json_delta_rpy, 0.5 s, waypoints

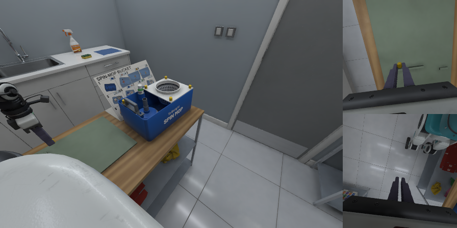R 362 -279 310, 0 1 -100, -6 100 1, 9. L 118 713 102, 0 0 -100, -6 -100 0, 17. Base. Head 34 40. Camera 140 48 567, 63 43 -65, 56 -83 0

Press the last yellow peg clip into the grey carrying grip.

{"left": {"position": {"x": 132.4, "y": -116.2, "z": 73.6}, "rotation": {"roll": 0.1, "pitch": -0.3, "yaw": 25.8}, "grip": 0.06}, "base": {"forward": 0.1, "left": 0.0, "turn_left": 0.0}}
